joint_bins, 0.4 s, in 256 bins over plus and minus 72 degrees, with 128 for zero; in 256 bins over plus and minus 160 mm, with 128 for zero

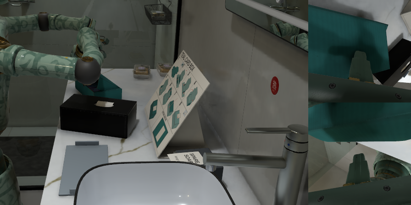R joints 99 38 -78 115 127 -83 96, 445 -30 120, -11 52 -85, 3 -85 -53, 0. L joints 105 28 -85 95 122 -76 90, 553 0 121, 5 -53 -85, 6 -84 53, 0. Torso joints 198. Base. Camera -17 -1657 658, 43 82 -37, 89 -45 5

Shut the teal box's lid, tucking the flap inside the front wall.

126 125 127 127 126 130 128 0 128 128 128 128 128 128 128 0 128 128 128 128
